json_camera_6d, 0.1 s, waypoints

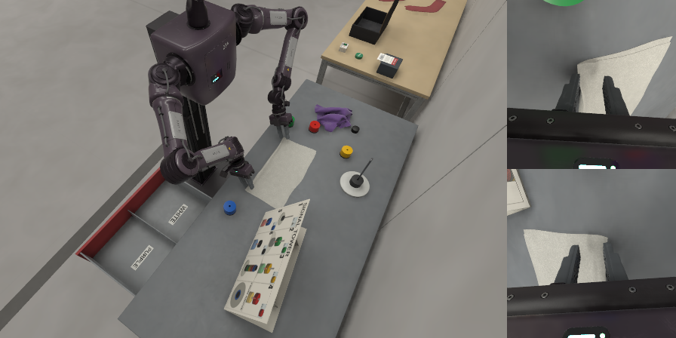R -24 76 1258, 33 75 57, -76 -15 64, 30. L 160 -170 1417, 24 84 49, 76 15 -64, 30. Base. Camera 1937, 3 -53 -85
{"right": {"position": [-0.024, 0.076, 1.258], "rotation": [-0.564, 0.641, -0.521, -0.757, -0.148, 0.636], "gripper": 0.030}, "left": {"position": [0.160, -0.170, 1.417], "rotation": [0.608, -0.521, 0.599, 0.756, 0.152, -0.636], "gripper": 0.030}, "base": [0.000, 0.000, 0.000]}

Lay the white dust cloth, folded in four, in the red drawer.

{"right": {"position": [-0.029, 0.069, 1.242], "rotation": [-0.562, 0.638, -0.527, -0.764, -0.156, 0.626], "gripper": 0.070}, "left": {"position": [0.160, -0.184, 1.404], "rotation": [0.606, -0.516, 0.605, 0.762, 0.160, -0.627], "gripper": 0.070}, "base": [0.000, 0.000, 0.000]}
